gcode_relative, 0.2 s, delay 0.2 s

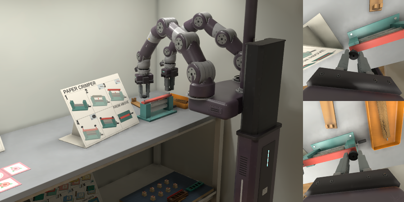R 518 -112 143, 0 1 -100, -9 -100 -1, 29. L 517 98 144, 0 -1 -100, -49 -87 1, 29. Base. Camera -997 1594 777, 67 -68 -30, -72 -70 0

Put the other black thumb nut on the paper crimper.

T1 G91 G1 X-0.3 Y0.2 Z-3.7 A0.3 B-0.3 C0.0 S1.3
T2 G91 G1 X1.3 Y-0.1 Z-3.1 A0.0 B0.0 C0.0 S1.2
